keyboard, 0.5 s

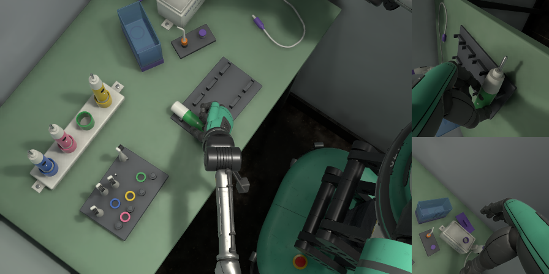R 30 955 615, 0 100 0, -91 0 42, 96, tips 15 -12 123, 21 106 124, 4 106 125, -13 107 122, -28 104 102. L 4 1276 370, -60 75 27, -62 -22 -76, 11, tips 16 -28 124, 16 -66 125, 7 -43 68, -10 -40 60, -21 -39 55. Base. Camera 1309, 1 97 26, 100 -2 0

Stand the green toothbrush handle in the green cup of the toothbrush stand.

L> a2 r44 w4 i2 q3 l2 x11 middle 0 0 -3 ring 0 -1 -2 little 0 -1 -2
